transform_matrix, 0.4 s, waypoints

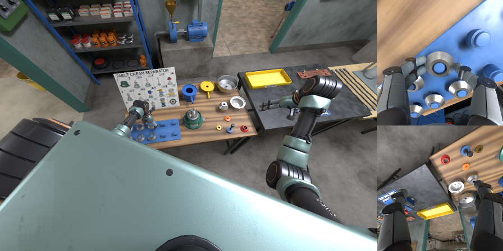R 608 -261 334, 27 3 -96, -9 100 0, 126, tips 0 -75 146, 12 74 147, -12 74 147. L 409 438 41, 1 1 -100, -17 -99 -1, 53, tips 0 35 145, 12 -35 146, -12 -35 147. Base. Camera 113 24 871, 42 17 -89, 37 -93 0
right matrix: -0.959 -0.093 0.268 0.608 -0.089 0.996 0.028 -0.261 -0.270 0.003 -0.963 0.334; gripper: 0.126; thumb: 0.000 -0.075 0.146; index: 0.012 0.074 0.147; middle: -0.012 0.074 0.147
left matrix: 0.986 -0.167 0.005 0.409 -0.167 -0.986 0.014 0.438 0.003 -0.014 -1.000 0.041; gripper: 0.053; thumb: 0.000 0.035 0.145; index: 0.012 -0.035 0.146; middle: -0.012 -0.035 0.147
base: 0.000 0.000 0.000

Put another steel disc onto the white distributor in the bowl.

right matrix: -0.959 -0.093 0.269 0.608 -0.088 0.996 0.029 -0.262 -0.270 0.004 -0.963 0.335
left matrix: 0.986 -0.167 0.005 0.421 -0.167 -0.986 0.014 0.415 0.003 -0.014 -1.000 0.083; gripper: 0.038; thumb: 0.000 0.025 0.143; index: 0.012 -0.027 0.145; middle: -0.012 -0.026 0.146
